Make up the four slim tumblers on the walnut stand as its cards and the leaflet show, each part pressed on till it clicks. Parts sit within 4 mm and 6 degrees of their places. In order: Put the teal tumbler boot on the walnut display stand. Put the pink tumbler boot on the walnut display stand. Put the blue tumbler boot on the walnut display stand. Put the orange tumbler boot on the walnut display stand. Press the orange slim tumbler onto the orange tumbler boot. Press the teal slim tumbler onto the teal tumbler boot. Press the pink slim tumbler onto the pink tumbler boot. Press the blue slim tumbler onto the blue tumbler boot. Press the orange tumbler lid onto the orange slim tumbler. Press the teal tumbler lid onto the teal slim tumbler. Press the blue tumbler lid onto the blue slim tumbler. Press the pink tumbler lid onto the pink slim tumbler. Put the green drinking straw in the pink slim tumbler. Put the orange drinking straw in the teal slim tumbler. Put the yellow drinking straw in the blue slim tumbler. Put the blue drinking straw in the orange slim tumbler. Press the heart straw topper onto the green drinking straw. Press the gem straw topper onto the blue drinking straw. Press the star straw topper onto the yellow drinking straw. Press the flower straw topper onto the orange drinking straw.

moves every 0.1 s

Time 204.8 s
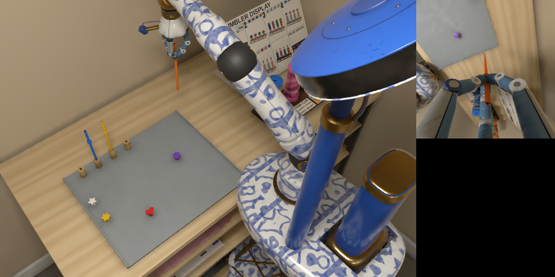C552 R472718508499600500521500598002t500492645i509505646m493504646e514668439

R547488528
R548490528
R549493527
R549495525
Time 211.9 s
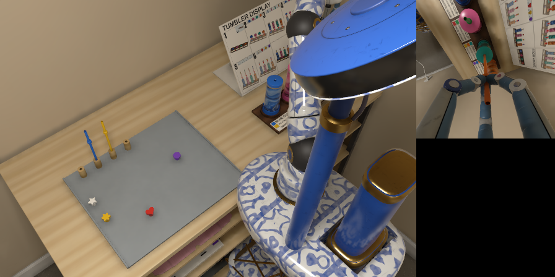C552 R598725556501600503521497598002t500492645i509505646m493504646e562677482

hold
hold
R500514501
R500528501
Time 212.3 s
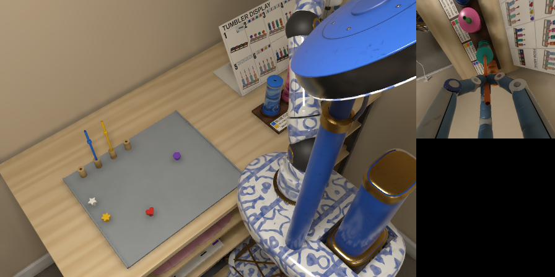C552 R598729556501600503521497598002t500492645i508505646m493504646e562677482

R500539501
R500543500
R500545500
R500544500
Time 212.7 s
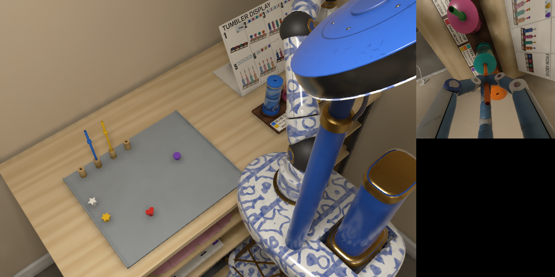C552 R598747556501600503521497598002t500492645i508505646m493504646e558679483

R500536500
R500528500
R500520500
R500513500
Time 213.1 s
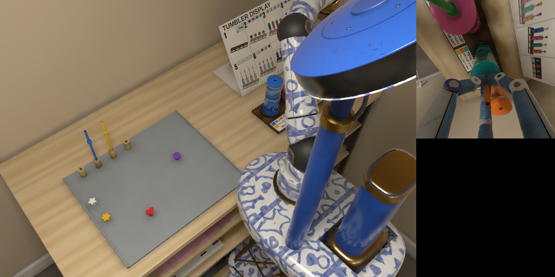C552 R598758556501600503521497598002t500492645i508505646m493504646e557681485

R500510500
R500513500
R500513501t500519487i475485479m526485478
hold
hold
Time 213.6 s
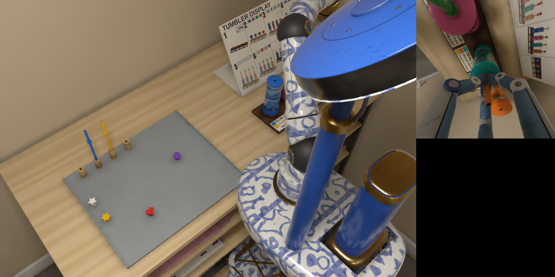C552 R598758556501600505521495598002t500492645i509505644m493504645e557681485

hold
R500506500t500515491i480489487m520488485e497505503
R500501500t500505498i493496497m507496496
R500500501t500499500i501500500m499500500
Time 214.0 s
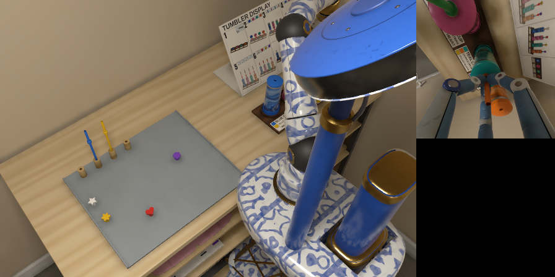C552 R598758556501600504521496598003t500492645i510505645m492504646e556682485

Rt500499500
R500501500t500498500i501501499m499501500
R499499500t500498500i501501500m498501500
R500489500t500496500i503502500m497502500
R500477500m497502500
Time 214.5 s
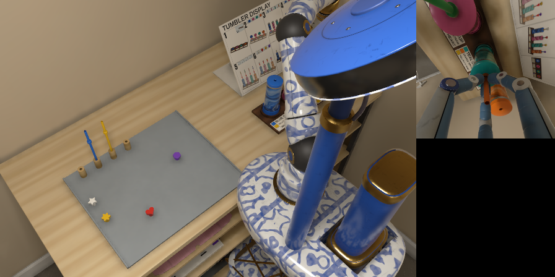C552 R598758556501600503521497598008t500489645i511506645m490505646e556681485

R500470499i501501500
R500469499t500498501i501501501m497502501
R497473499t500497501i501501501m497502500
R492479497t500497501i502501501m497502500
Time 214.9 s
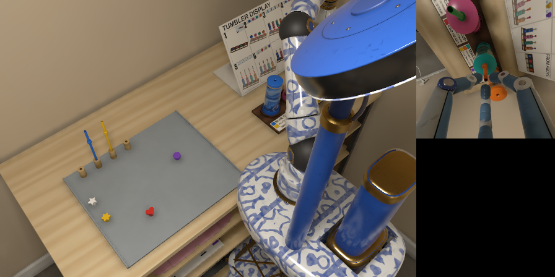C552 R597744556501600503521496598015t500485646i514508646m487508646e557678483

R481486492
R469491487i501501501m499501501
R457495484499500500500
R451498481t500499500e469485476
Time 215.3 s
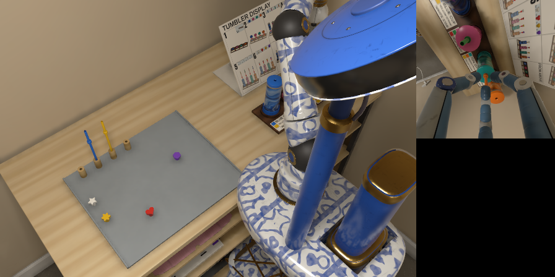C552 R585740551501600504521496598020t500483646i515509647m485509647e550672476

R448501480
R448502480
R449503480
R448503479
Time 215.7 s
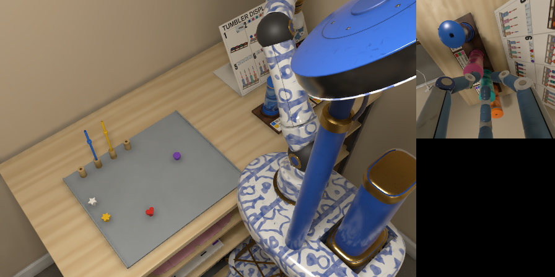C552 R563741543502600503521496598020t500482646i515509647m485509647e539666464

R448503480499500501500
R448503480e481496478
R449504480
R447504479499500500500
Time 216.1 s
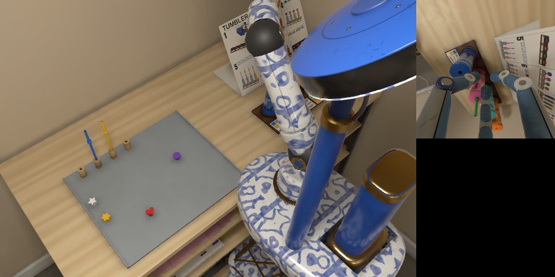C552 R541742534501600503521497598020t500482646i515509647m485509647e531663453

R448503480
R448503480498500501500
R448503480
R448503480
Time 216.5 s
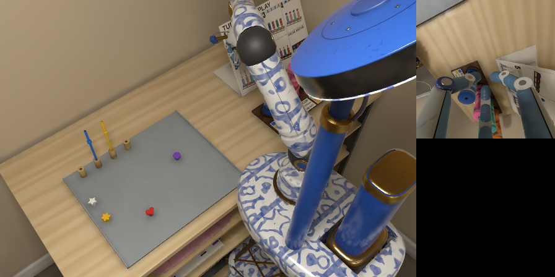C552 R522744526501600502521498598020t500482646i515509647m485509647e525663445

R449503480e483504485
R448504479e482506486
R448504479e483507488
R448503479e483509489
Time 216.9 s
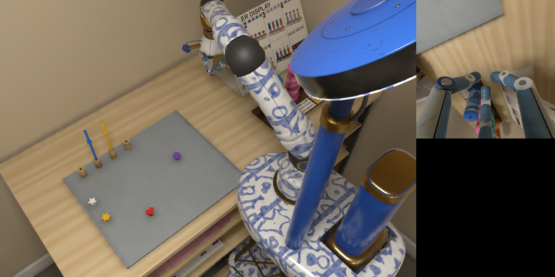C552 R497745517501600502521498598020t500482646i515509647m485509647e518665439

R449504480499500501500e482510491
R448504480e482512493
R448504480e482513493
R449504479
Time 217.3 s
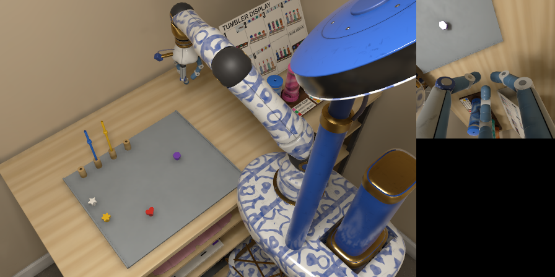C552 R475747508501600501522499598020t500482646i515509647m485509647e510670436

R448504479
R449504480499500501500
R451505481
R453505481
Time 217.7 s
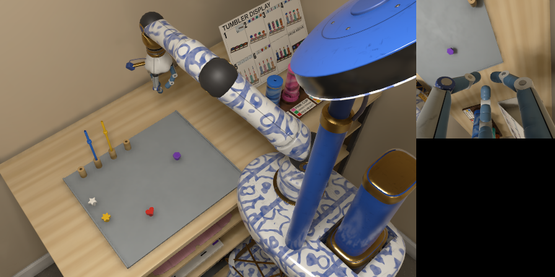C552 R453749500501600500522500598020t500482646i515509647m485509647e502678435

R460504484
R470503488
R484502494
hold
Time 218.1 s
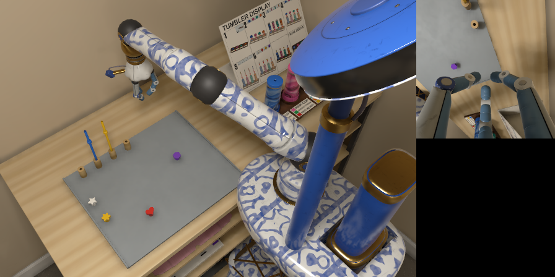C552 R440750494501600500522500598020t500482646i515509647m485509647e497685436

hold
hold
hold
hold
B500502500
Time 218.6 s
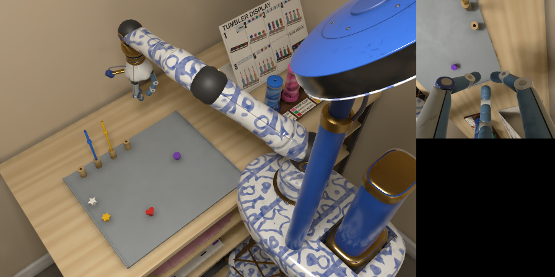C552 R440750494500600500522500598020t500482646i515509647m485509647e497684436

B500509500
B500519500
B500529500
B500536500
